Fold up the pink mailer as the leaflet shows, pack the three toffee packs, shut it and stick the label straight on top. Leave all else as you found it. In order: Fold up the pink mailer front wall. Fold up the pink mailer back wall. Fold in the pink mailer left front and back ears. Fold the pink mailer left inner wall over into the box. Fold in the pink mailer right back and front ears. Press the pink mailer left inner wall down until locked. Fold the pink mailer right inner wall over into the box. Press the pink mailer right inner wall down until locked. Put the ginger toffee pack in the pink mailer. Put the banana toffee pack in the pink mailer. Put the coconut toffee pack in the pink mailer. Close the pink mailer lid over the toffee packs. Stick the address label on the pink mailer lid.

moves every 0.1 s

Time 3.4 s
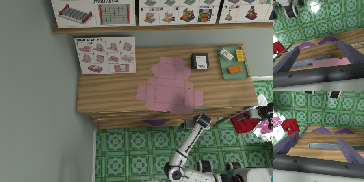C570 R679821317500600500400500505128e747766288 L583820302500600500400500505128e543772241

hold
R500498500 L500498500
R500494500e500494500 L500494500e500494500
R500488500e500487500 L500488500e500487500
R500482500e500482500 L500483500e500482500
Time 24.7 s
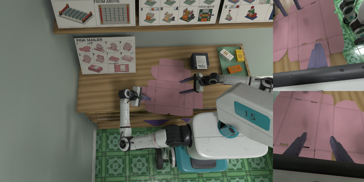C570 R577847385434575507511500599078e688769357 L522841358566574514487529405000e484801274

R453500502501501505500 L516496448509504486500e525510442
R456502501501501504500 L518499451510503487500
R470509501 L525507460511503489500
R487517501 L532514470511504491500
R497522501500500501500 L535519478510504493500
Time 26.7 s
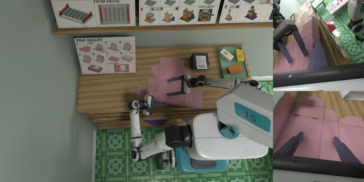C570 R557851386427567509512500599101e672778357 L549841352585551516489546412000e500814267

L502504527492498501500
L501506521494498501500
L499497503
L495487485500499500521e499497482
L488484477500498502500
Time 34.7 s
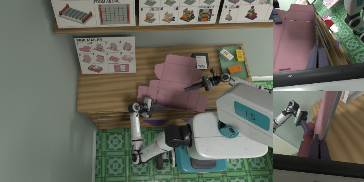C570 R582823373410540485513559580003e705783342 L548845347581556518485549414003e502813260

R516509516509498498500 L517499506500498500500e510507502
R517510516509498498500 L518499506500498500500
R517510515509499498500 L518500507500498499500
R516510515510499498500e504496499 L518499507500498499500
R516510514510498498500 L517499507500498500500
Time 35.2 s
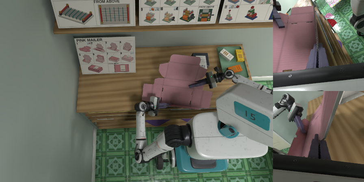C570 R592828381411544488510546588003e707783341 L558846351580556522489549414003e506816262

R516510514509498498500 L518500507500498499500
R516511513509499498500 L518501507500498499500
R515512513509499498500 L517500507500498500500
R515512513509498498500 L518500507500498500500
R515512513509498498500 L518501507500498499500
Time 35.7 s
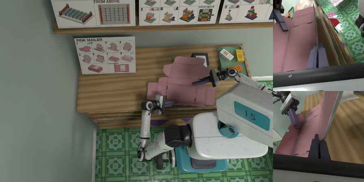C570 R600834389412547491507532595003e707784339 L568846355579556525492549413003e511819264

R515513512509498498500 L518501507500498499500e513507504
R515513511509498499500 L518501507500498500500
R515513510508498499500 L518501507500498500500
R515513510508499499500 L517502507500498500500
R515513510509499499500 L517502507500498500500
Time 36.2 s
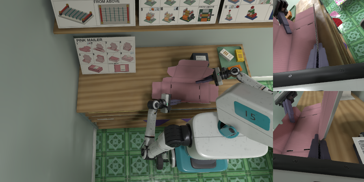C570 R609840395413548495504517598003e707786338 L577847359578557528495549413003e516822267

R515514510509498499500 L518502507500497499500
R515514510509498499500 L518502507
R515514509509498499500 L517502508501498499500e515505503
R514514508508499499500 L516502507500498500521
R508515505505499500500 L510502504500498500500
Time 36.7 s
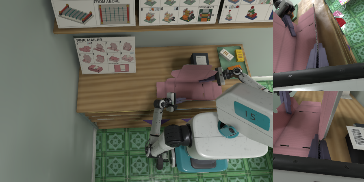C570 R617848400413550499500502600003e707789336 L587848363577556530499549413003e523824269

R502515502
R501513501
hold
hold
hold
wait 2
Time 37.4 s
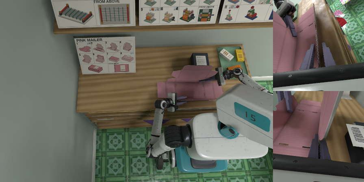C570 R618848400413549499500501600003e706790336 L588848363577556532500549413024e524824269

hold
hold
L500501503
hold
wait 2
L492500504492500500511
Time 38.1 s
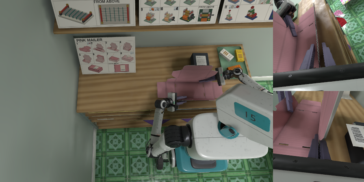C570 R618848400413549499500501600003e706790336 L588849363577556531500548412024e524824269

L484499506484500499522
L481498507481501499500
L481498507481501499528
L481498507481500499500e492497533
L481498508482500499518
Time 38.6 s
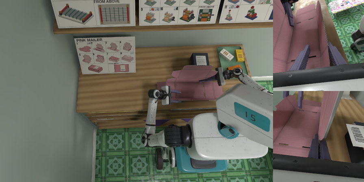C570 R618848400413549499500501600003e706790336 L577847366578562509500515401068e518824286

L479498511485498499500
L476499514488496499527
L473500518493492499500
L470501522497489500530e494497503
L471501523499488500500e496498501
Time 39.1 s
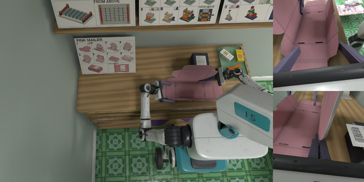C570 R618848400413549500500501600003e706790336 L562846375578561510514499401127e513821295

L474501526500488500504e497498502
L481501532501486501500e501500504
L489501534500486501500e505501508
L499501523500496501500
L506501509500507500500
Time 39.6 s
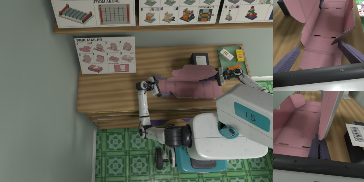C570 R618848400413549501501501600003e706790336 L556846388576562522528500404128e513820299

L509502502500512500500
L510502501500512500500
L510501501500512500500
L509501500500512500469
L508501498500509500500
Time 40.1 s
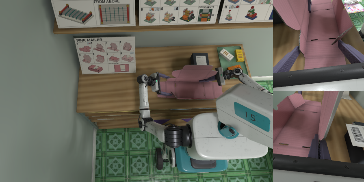C570 R618848400413549500500501600003e706790336 L561846388579561504505500400124e513816310

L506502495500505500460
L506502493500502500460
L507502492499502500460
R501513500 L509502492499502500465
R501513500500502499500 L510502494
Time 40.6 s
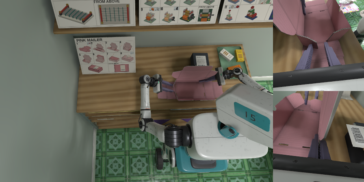C570 R618848400413549499499500600003e705790337 L565847384579561501501500400038e513817310

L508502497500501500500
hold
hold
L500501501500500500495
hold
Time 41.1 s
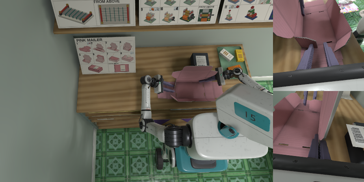C570 R618848400413550499499500600003e706790337 L566847383579561500500501400033e514817309

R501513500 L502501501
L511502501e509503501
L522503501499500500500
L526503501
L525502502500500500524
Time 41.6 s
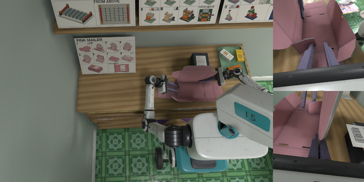C570 R618848400413550500500500600003e706790337 L575848383579562500500500400033e518819309

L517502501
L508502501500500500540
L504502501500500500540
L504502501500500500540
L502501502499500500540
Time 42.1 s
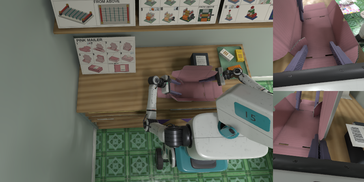C570 R618848400413550500500500600003e706790336 L579848383579562500500501400073e520820309

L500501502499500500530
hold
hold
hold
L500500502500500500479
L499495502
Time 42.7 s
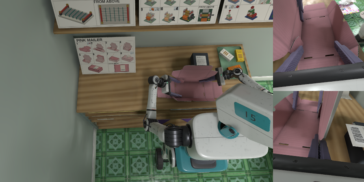C570 R618848400413549500500500600003e706790336 L579848383579562500500500400103e520819309

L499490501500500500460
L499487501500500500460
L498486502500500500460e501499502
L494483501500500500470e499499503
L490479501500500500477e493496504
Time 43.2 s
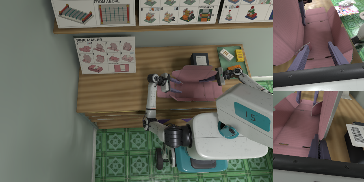C570 R618848400413549500500500600003e706790336 L577839383579562500500500400060e520819311

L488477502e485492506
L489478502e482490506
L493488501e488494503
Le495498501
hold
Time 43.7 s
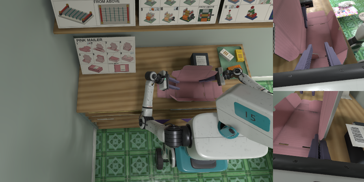C570 R618848400413550500500500600003e706790336 L573831383579562500500500400040e513815313

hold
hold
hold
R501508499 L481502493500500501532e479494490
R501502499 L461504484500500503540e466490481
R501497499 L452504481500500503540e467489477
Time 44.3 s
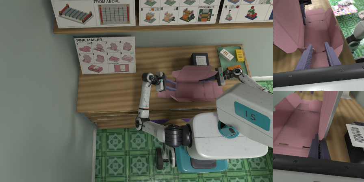C570 R618848400413550500500500600003e706790336 L565832380577563500500500400040e505813308

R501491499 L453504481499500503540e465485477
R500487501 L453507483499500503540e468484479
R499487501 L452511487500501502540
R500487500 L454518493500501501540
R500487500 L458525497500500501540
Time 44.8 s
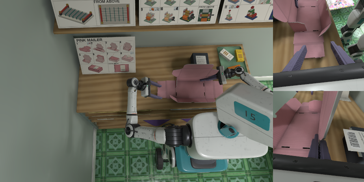C570 R618842400413550500500500600003e709787336 L539837372575566500500500400080e491806298

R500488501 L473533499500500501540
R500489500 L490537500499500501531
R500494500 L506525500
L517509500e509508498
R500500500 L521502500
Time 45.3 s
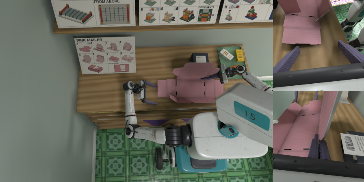C570 R618838400413550500500500600003e710785336 L535851371574567499500499400128e493808297

R500501500 L521498500
R499509500 L519490500
R497517500 L519483499
R496522499 L519481499
R497522499 L519481500
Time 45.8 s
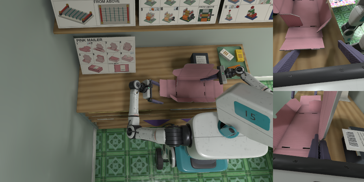C570 R618844400413550500501501600003e708788336 L545845371574567500501499400128e494809297

R499522499 L520483500
R500521500 L522487500501500500500
R500513500 L523494497505496502500e507509488
L522500495509491505500e507511472
R500513499 L521503495511489506500e506510466
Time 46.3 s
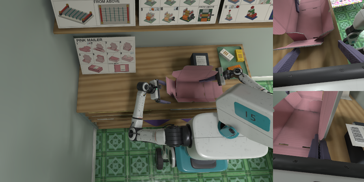C570 R618848400413549500500500600003e705790336 L556840370570570510507507401128e497812292

L522502495511489506500e508509468
L522502497510490507500
L522502499509491509500
L520500503508492510500
L518497509506494511495
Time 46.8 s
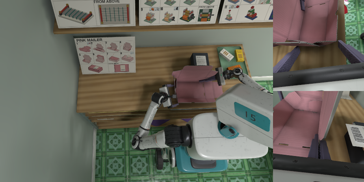C570 R618848400413549500500500600003e706790336 L568840369554576537524528407128e502817281

L514493516502496512500
L511490522499498512500
L509490524498500514500e520500555
L509491523498502515500e515492556
L510494514499506516493e501483551
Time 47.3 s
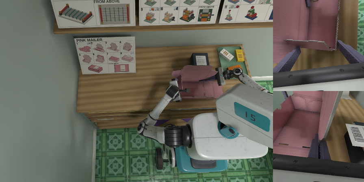C570 R618848400413549500501500600003e706790336 L574835379532587539519534408123e511817305

L509499504500510515485e492478542
L509504498498513513500e491477535
L508506497495515512492e493476533
L506508496493515510500e494475531
L504509496492515509491e495474528
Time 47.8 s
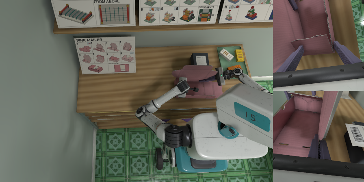C570 R618848401413550501501500600003e706790336 L578835378516594529489531406101e508804326

L502510494491515509500e497474526
L501511495490515509492e502479522
L500512494490515508500e503481519
L498512494491515507495e503485515
L496513494492517506500e503491509
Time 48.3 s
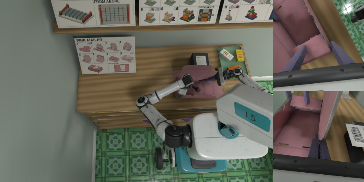C570 R618849401413550501501500600003e706790336 L578840375506599510460512409080e508793338

L494513496494518505500
L493511498495518504500
L492509500495518503495
L493509502496518503500
L494509504497518503493
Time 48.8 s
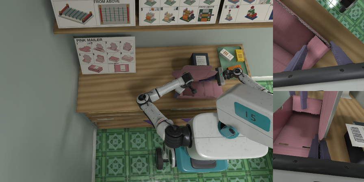C570 R618849401413550501501500600003e706790336 L575845374500600501431501428075e509790340

L494508506497518503500
L495507507497518503495
L496506507498518503500
L497506507499518503497
L498506507499518502500
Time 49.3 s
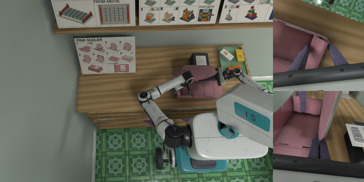C570 R618849401413550501501500600003e706790336 L573848376494600498410494456061e511787343

L499505507499519502500
L499504508499519502500
L499504508500518502495
L499504507500518502500
L499504506500517501470
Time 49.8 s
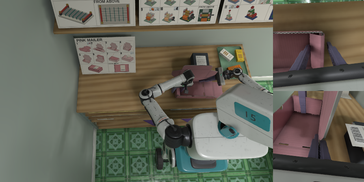C570 R618849401413550501501500600003e706790336 L572850380490600500401490491056e512784345

L498504505500510500500
L496503503500503499500e496503497
hold
hold
L497502501
L497502501499499502490
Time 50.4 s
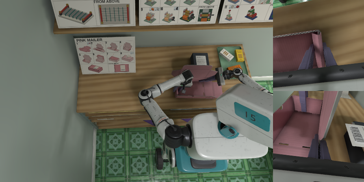C570 R618849401413550501501500600003e706790336 L572850381493600501400493501027e511784344

L497502501499499501490
L497502501499499501490
hold
L497502501500499502490
L498503501500499503490
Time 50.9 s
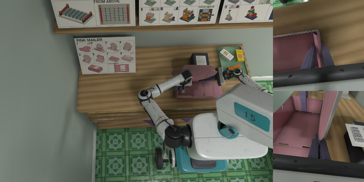C570 R618849401413550501501500600003e706790336 L572850381493600500400493501020e510784344

L499503501500499502490
L501503501500499502492
L502503501500499502494
L502503501500499501494
L502503501500499501494
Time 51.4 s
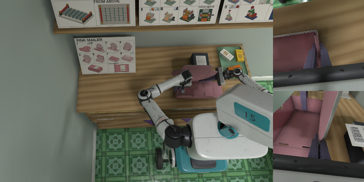C570 R618849401413550501501500600003e706790336 L571850380494600500400494501011e510784344

L502504501500499503495
L502504501500499503495
L502504502500499503495
hold
hold
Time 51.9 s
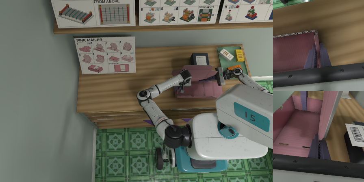C570 R618849401413550501501500600003e706790336 L571850380495600500400495501010e509784343

L501503501
hold
L501504501500499505500
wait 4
R500506500500499499522
R501501500500500499540
R511497497500500494540
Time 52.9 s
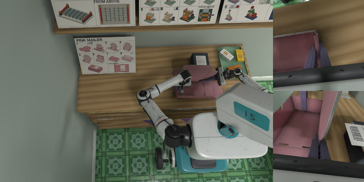C570 R618848401414551501502500600003e706790336 L572850381496600500400496502010e509784343

R522494493500499489540
R529495487500496488540e520476497 L496503500
R529497484500492493540e515482496
R529500481500490497540
R529501479500489499540
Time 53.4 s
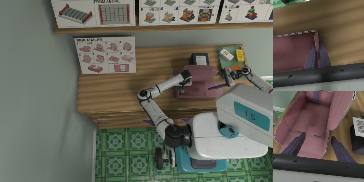C570 R634846392421561493490500600095e716782333 L572850381496600500400496502009e509784344

R526501477500488500540
R522501475499487500523
R515501471499487500500
R508501470500488500500
R500501479500497500500
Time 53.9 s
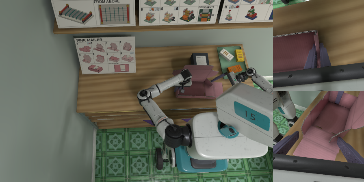C570 R642847378425561476470500595128e720780329 L572850381496600500400496502009e509784344

R494501492499507500500
R491500499499512500500
R490500500500513500500
R490500501500513500500
R491501501500512500469
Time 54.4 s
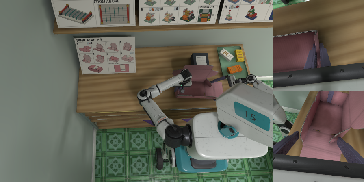C570 R637846377422562494492500600128e726778322 L572850381496600500400496502009e509784344

R493501505500508500500
R494501508500504501460
R494501511500503501460
R494501511500503500460
R492501511500502500460
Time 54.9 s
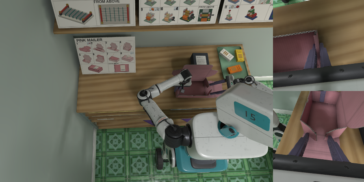C570 R634847382421562501501500600051e725779322 L572850381496600500400496501009e509784344

R490501509500501500476
R492502504
R497501501
hold
R500500500500500500495
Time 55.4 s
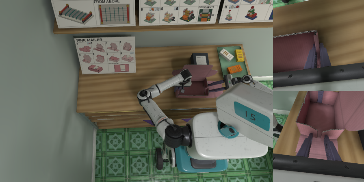C570 R632847384421562501501500600033e723780324 L572850381496600500400496501009e509784344

hold
R498500500
R488501500
R478502501
R474502501
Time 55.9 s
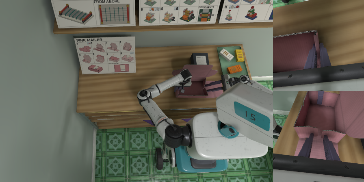C570 R626848384421562501501500600033e722781326 L572850381496600500400496501009e509784344

R475502501500500500524e490502512
R483502500
R492501500500500500540
R496501500500500500540
R497501501500500500540
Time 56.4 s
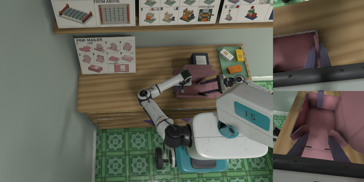C570 R619848384421562501501500600073e718782329 L572850381496600500400496501009e509784344

R499501501500500500537
hold
hold
hold
hold
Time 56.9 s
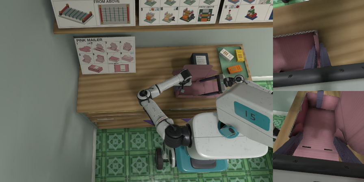C570 R619848384421562501501500600103e718782330 L572850381496600500400496501009e509784344

R501500499500500500490
R501495499500500500490
R501489499500500500490
R501485500
R502484500500500501460
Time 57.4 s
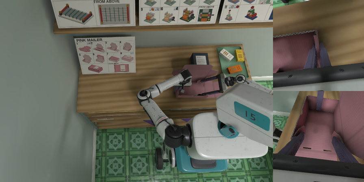C570 R619844384421562501501500600083e720780329 L572850381496600500400496501009e509784344

R506481501500500501490
R510478501500500500468
R512476500
R512478500
R507487500
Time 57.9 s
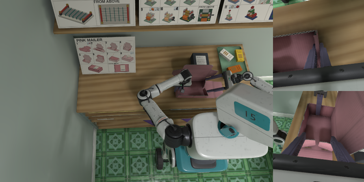C570 R625832384421562502502500600077e724775326 L572850381496600500400496501009e509784344

R502496500
hold
hold
hold
hold
